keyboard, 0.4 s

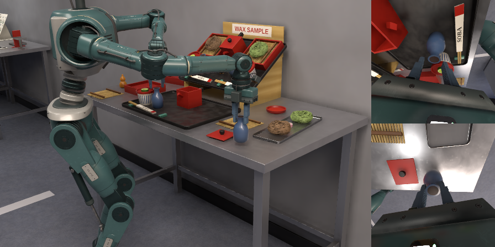R 180 509 1471, 0 100 1, 83 1 -56, 31. L -152 492 1955, -8 91 40, -98 0 -19, 44. Base. Camera 606, -1 33 94, 100 3 0

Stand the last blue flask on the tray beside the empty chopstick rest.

R> a34 r37 w53 x6 L> a3 r4 w60 k3 q5 l1 x14
